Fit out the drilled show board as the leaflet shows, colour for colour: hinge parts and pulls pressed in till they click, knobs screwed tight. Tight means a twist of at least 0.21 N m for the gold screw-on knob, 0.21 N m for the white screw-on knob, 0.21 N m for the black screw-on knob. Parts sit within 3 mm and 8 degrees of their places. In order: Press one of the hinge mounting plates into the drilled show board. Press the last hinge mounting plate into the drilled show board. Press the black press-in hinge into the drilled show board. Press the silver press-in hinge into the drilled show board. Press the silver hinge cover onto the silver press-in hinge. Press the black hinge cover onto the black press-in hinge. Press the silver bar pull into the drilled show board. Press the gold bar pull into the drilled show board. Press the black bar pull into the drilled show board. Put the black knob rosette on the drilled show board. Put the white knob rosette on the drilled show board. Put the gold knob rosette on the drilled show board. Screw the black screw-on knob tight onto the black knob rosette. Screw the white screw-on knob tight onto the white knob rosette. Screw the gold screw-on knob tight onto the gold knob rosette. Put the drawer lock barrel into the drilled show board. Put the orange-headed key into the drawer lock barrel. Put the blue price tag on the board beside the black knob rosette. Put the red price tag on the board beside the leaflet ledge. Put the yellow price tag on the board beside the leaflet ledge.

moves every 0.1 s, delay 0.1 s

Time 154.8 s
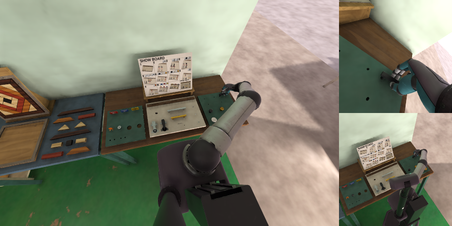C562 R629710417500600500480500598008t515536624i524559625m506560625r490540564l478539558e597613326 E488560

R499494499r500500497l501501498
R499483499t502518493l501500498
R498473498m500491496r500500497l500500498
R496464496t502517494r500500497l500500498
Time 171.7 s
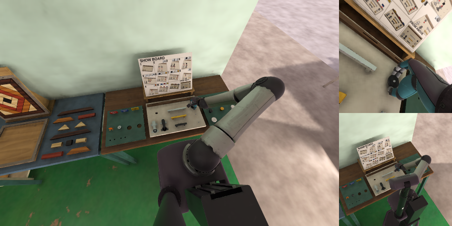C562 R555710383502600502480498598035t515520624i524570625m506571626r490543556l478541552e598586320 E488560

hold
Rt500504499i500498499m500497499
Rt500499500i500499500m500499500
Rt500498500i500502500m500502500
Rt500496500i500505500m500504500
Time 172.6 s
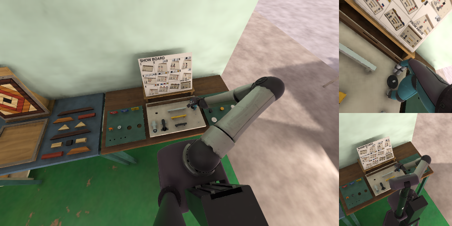C562 R555710383502600502480498598063t515507624i524585625m506585626r490541560l479539555e598586320 E488560

Rt499493499r500499505l500500503
Rl500500503
R500498499t500502500i499499500m500499499r500501504l501500503
R500497499t501508501i499497500m500497499r500501501l501500501
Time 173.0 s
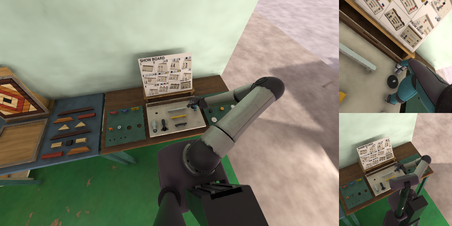C562 R555710383502600502480498598070t515500624i524585625m506585626r490540565l478539559e598586320 E488560

R500489499t501514501i499495500m500495499r500501498l501500498
R500478499t501514501i500495500m500495500r500500497
R504469496t500501500i500503500m500502500r500500501l500500501
R511467490l500500502
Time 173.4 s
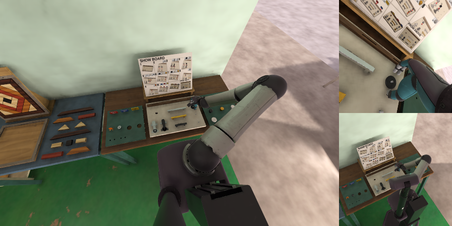C562 R555705382502600502480498598052t516514625i523581625m506581625r491540563l479539557e597581318 E488560

R524472481
R538482471499500501500
R550491463
R556497457
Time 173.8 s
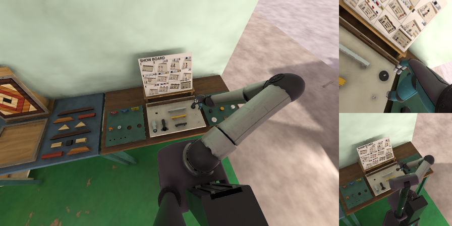C562 R565698375501600502480499598062t515508625i523585625m506585625r491540566l479539559e602574307 E488560

R559500455499499501500
R559501454498499501500
R556507457
R549517462
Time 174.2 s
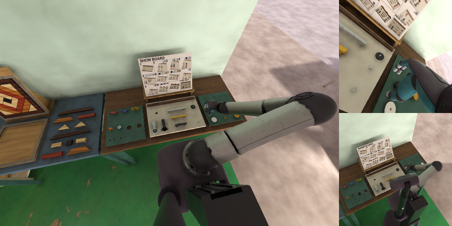C562 R584699362500600500479500598062t515508625i523585625m506585625r491540566l479539559e611576287 E488560

R538523470
R526524479
R516519488
R508512494
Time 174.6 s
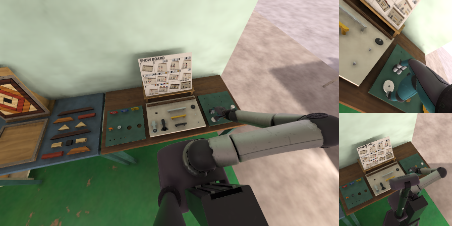C562 R594706354500600500479500598062t515508625i523585625m506585625r491540566l479539559e617584276 E488560

hold
hold
hold
hold
R499506499t500505500i500495500m500495501
